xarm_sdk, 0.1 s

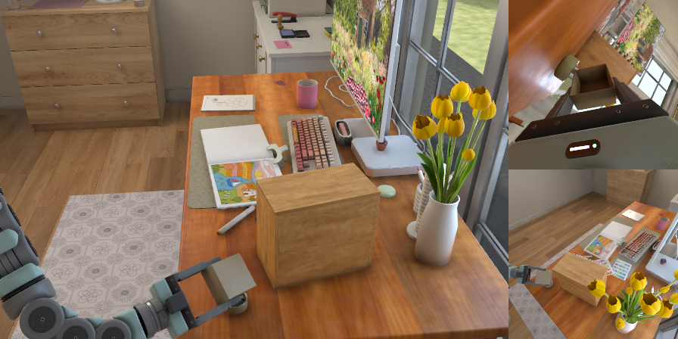R 600 175 81, 56 83 2, -67 43 61, 79. Base. Camera 965 -539 838, -32 79 -52, 93 37 -1
arm.set_servo_cartesian([599.5, 174.8, 80.8, 88.1, 52.6, 144.6])
arm.set_gripper_position(612)
base.move(0.0, 0.0, 0.0)

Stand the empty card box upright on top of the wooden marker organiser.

arm.set_servo_cartesian([600.7, 174.2, 84.6, 89.2, 51.2, 145.5])
arm.set_gripper_position(601)
base.move(0.1, -0.1, 0.0)
